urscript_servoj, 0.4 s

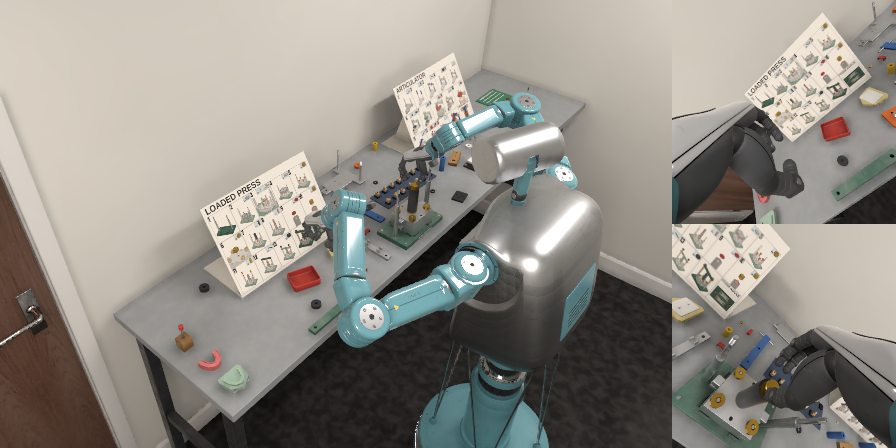R joints 116 45 -97 122 67 -79 78, 491 -153 206, 0 0 -100, 100 4 0, 33, tips 15 23 124, 24 71 125, 6 71 125. L joints 116 80 -76 123 85 -88 42, 436 350 297, 0 1 -100, -100 1 0, 20, tips 17 -23 106, 17 -71 107, 7 -44 74. Torso joints 287. Base. Camera -392 1235 1388, 50 -58 -64, -75 -66 0
servoj([2.0312, 0.7896, -1.7009, 2.1376, 1.1775, -1.3774, 1.3663]) # right
rq_move(167) # right
set_thumb([0.015, 0.023, 0.124]) # right
set_index([0.024, 0.071, 0.125]) # right
set_middle([0.006, 0.071, 0.125]) # right
servoj([2.0290, 1.3946, -1.3248, 2.1455, 1.4788, -1.5347, 0.7371]) # left
rq_move(203) # left
set_thumb([0.017, -0.023, 0.106]) # left
set_index([0.017, -0.071, 0.107]) # left
set_middle([0.007, -0.044, 0.074]) # left
set_torso([0.287])
set_base([0.000, 0.000, 0.0000])

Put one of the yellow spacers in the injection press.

servoj([1.9419, 0.6054, -1.6982, 1.8454, 1.1983, -1.1662, 1.0577]) # right
rq_move(163) # right
set_thumb([0.015, 0.022, 0.124]) # right
set_index([0.023, 0.071, 0.125]) # right
set_middle([0.006, 0.072, 0.125]) # right
servoj([2.0262, 1.3956, -1.3269, 2.1469, 1.4767, -1.5312, 0.7377]) # left
set_thumb([0.016, -0.023, 0.106]) # left
set_index([0.017, -0.071, 0.108]) # left
set_middle([0.007, -0.044, 0.073]) # left
set_torso([0.288])
set_base([0.000, 0.000, 0.0001])
